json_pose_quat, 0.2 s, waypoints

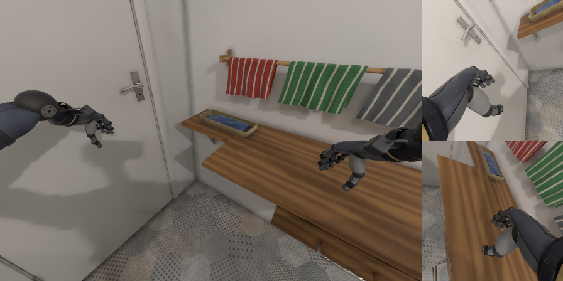R 452 -340 900, 0 0 -100, 98 18 0, 60, tips 15 9 124, 21 84 125, 4 84 126, -12 85 121, -28 87 109. L 641 401 905, 17 0 -99, -99 3 -17, 60, tips 15 -9 124, 21 -84 126, 4 -85 125, -12 -85 122, -28 -87 109. Base. Head 0 33. Camera 143 0 1217, 84 0 -55, 0 -100 0
{"right": {"position": [0.452, -0.340, 0.900], "rotation": [0.003, -0.641, -0.768, 0.000], "gripper": 0.060, "thumb": [0.015, 0.009, 0.124], "index": [0.021, 0.084, 0.125], "middle": [0.004, 0.084, 0.126], "ring": [-0.012, 0.085, 0.121], "little": [-0.028, 0.087, 0.109]}, "left": {"position": [0.641, 0.401, 0.905], "rotation": [0.059, -0.694, 0.715, -0.060], "gripper": 0.060, "thumb": [0.015, -0.009, 0.124], "index": [0.021, -0.084, 0.126], "middle": [0.004, -0.085, 0.125], "ring": [-0.012, -0.085, 0.122], "little": [-0.028, -0.087, 0.109]}, "base": [0.000, 0.000, 0.000], "head": [0.001, 0.575]}

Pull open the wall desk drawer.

{"right": {"position": [0.450, -0.340, 0.901], "rotation": [0.002, -0.641, -0.767, -0.002], "gripper": 0.059, "index": [0.021, 0.085, 0.125], "middle": [0.004, 0.084, 0.125], "little": [-0.028, 0.086, 0.109]}, "left": {"position": [0.638, 0.401, 0.908], "rotation": [0.061, -0.694, 0.715, -0.062], "gripper": 0.061, "thumb": [0.015, -0.010, 0.124], "index": [0.021, -0.085, 0.125], "ring": [-0.013, -0.084, 0.121], "little": [-0.027, -0.087, 0.109]}, "base": [-0.047, 0.000, 0.000]}
